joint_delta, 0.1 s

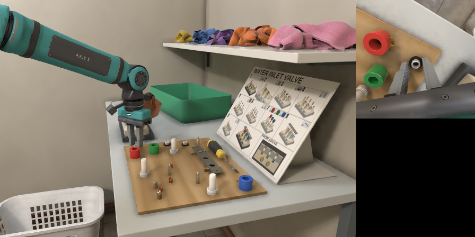R joints -12 8 105 0 67 -9, 698 137 30, 0 -1 -100, -36 93 -1, 26. Camera 323 -680 376, 54 80 -28, 83 -56 -1

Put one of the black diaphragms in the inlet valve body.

R500500500500500500474
